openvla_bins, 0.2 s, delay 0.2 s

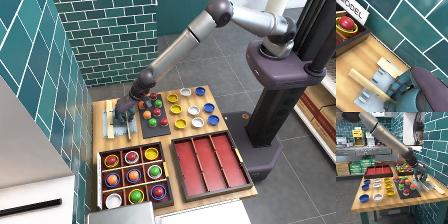R -183 38 1013, 1 64 77, -96 22 -18, 7, tips 15 36 125, 21 58 125, 4 59 125, -13 57 122, -28 59 110. Base. Camera 831, 0 -64 -77

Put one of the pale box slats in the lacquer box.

128 128 128 128 128 128 0 128 126 128 128 129 128 128 128 128 128 127 128 128 127 128 128 128 128
